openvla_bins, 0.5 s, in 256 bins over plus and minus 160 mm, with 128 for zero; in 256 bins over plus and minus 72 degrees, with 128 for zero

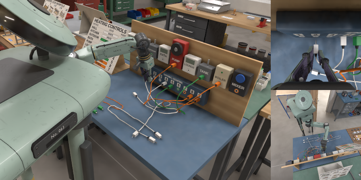R 72 -67 1310, 17 71 69, 69 41 -59, 14. Base. Camera 1558, 5 -85 -52

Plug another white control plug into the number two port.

130 125 129 127 128 129 0 128 128 128
